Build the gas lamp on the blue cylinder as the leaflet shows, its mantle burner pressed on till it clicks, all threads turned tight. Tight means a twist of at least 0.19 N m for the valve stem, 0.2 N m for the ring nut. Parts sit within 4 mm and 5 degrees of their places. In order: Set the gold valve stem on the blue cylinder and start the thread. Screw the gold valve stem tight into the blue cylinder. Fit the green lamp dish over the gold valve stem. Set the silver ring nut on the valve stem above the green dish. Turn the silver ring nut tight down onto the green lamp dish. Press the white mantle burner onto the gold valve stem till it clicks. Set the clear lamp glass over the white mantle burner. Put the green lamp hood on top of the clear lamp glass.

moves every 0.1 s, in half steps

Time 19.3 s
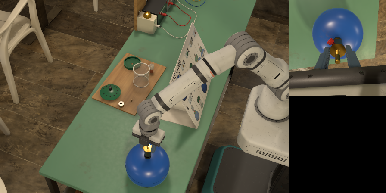C550 R507808442501600500584499445035e583709478

R500500500499622503500
R500500500501622502500
R500498500501620502500
R500498500501620502500
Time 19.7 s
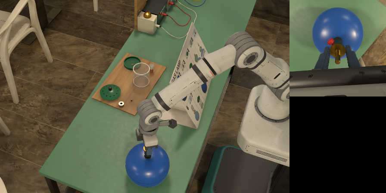C550 R507808442501600500509499400035e583709478

R500498500501620502500
R500498500501620502500
R500498500501622502500
R500498500500622500500
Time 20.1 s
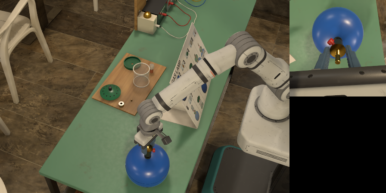C550 R507808442500600500427500431035e583709478

R500498500500620500500
R500498500500620500500
R500498500500622500500
R500498500500622500500
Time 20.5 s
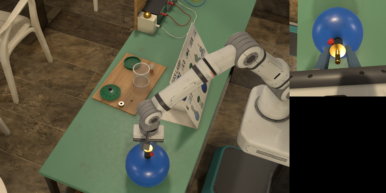C550 R507808442501600500401501514035e583709478

R499498498499620503500
R499498498499602503500
R499498498501578502500
R499498498501546502500
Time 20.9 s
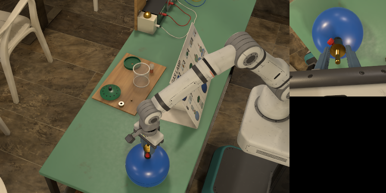C550 R507808442501600500432501573035e583709478

hold
hold
R499498498499500503511
hold
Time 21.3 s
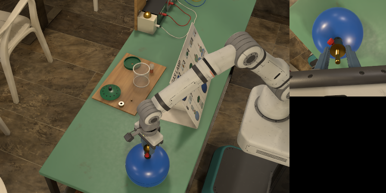C550 R507808442500600500435501576039e583709478

hold
hold
R501500502500498500500
R501498502500478500500
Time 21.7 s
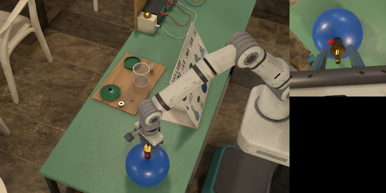C550 R507808442500600500433500574046e583709478

R500496500502452499500
R500496500502420499500
R500498500500394500500
R501500502500382500500
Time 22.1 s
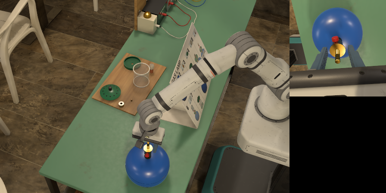C550 R507807442500600500402500519046e583709478

R500500500502380499500
R500500500502380499500
R500500500499380498500
R500498500499380498500
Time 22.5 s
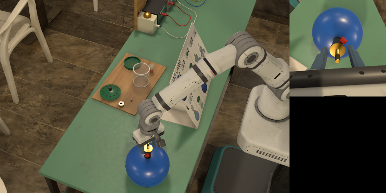C550 R507807442500600500424500435046e583709478

R500498500502380499500
R502500499502378499500
R502500499500378500500
R500500500500380500500
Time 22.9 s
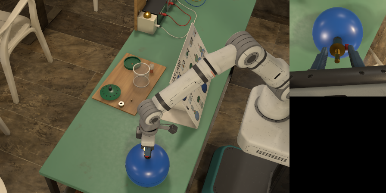C550 R507807442500600500504500400046e583709478

R500498500502380499500
R500498500502380499500
R500500500500380500500
R501500502500378500500
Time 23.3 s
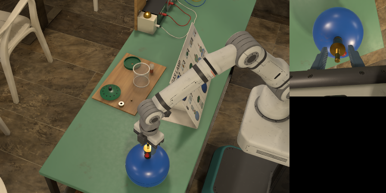C550 R507807442500600500580500440046e584709478

R501498502502378499500
R500498500502380499500
R499500498500380500500
R500500500500380500500
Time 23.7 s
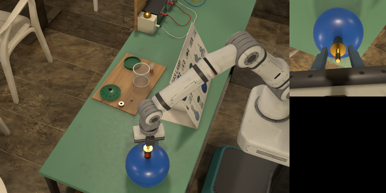C550 R507807442500600500597500526046e584709478

R500500500502380499500
R500500500502380499500
R500504500500380500500
R501504502500398500500
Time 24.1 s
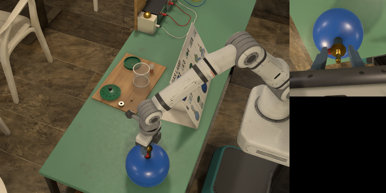C550 R507808442500600500542500591046e583709478

R500500500500422500482
R502500499500454500500
R502500499500482500500
hold
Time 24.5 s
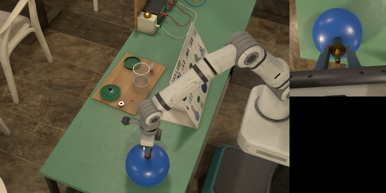C550 R507808442500600500514500599035e583709478

R499498498500502500500
R500498500500522500500
R500498500500550500500
R499498498500580500490
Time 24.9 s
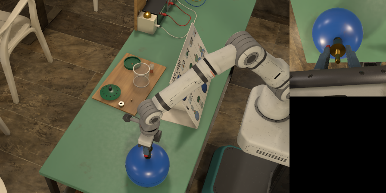C550 R507808442500600500538500592035e583709478

R500498500500604500500
R500498500498618501500
R500498500498622501500
R500498500498620501500
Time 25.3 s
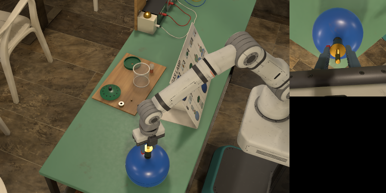C550 R507808442501600500595500531035e583709478

R500498500499620503500
R500498500499622503500
R500498500499622503500
R500498500501620502500
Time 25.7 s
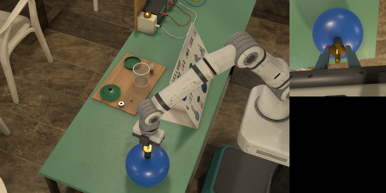C550 R507808442501600500583499445035e583709478

R500498500501620502500
R500498500501620502500
R500498500501620502500
R500498500501622502500
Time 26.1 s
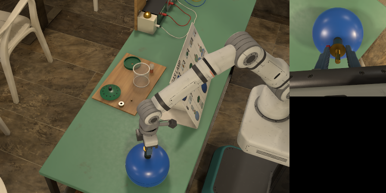C550 R507808442501600500509499400035e583709478

R500498500501622502500
R500498500501620502500
R500498500501620502500
R500498500501622502500
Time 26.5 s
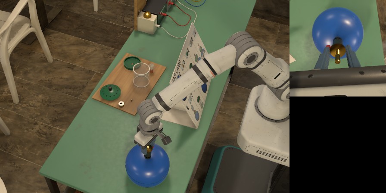C550 R507808442500600500428500431035e583709478

R500498500500622500500
R500498500500620500500
R500498500498620501500
R499498498498620501500
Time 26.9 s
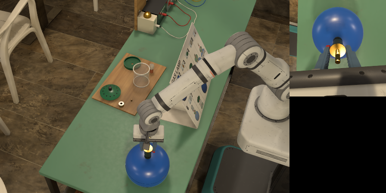C550 R507808442501600500401501513035e583709478

R499498498501620502500
R499498498501602502500
R499498498499578503500
R499498498499546503500
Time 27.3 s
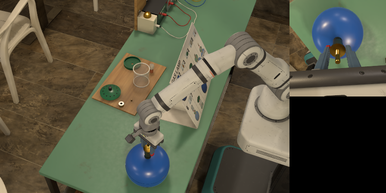C550 R507808442501600500431501573035e583709478

R499498498501518502500
R499498498501504502500
hold
R499498498501500502511
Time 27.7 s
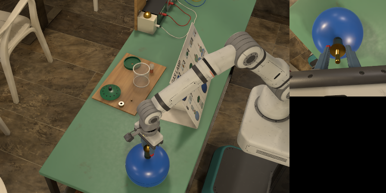C550 R507808442501600500435501576035e583709478

hold
hold
R500500500
R501500502500496500500
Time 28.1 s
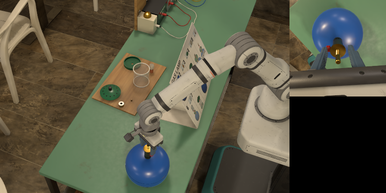C550 R507808442500600500434500576046e583709478

R501498502500476500500
R500496500500452500500
R502496499500420500500
R500498500500394500500
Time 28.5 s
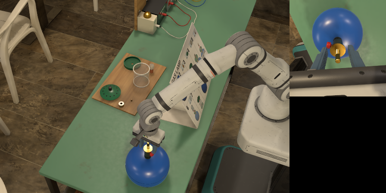C550 R507807442500600500408500539046e583709478

R500500500500384500500
R500500500502380499500
R500500500502380499500
R500500500502380499500
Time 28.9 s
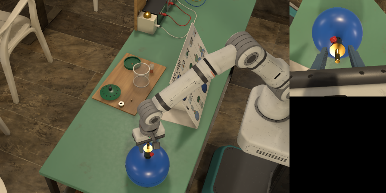C550 R507807442500600500411500454046e583709478

R501500502500380500500
R500500500499378498500
R500498500501378497500
R500498500502380499500
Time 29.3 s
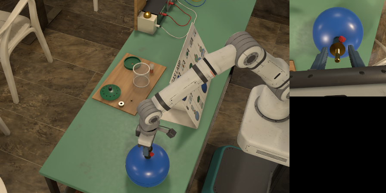C550 R507807442500600500482500402046e583709478

R502500499500380500500
R502500499500380500500
R500500500502380499500
R500500500502378499500
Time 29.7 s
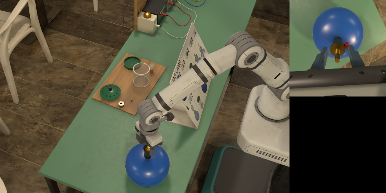C550 R507807442500600500565500424046e583709478

R500500500500378500500
R500498500500380500500
R500498500500380500500
R500500500502380499500
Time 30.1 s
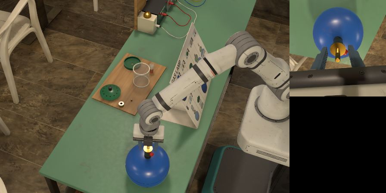C550 R507807442500600500600500504046e584709478

R501500502502380499500
R500500500500380500500
R500500500500380500500
R500504500500380500500
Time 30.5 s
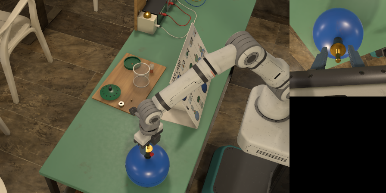C550 R507807442500600500560500580046e583709478

R500504500502398499500
R500502500502422499482
R500500500500454500500
R500500500500482500500
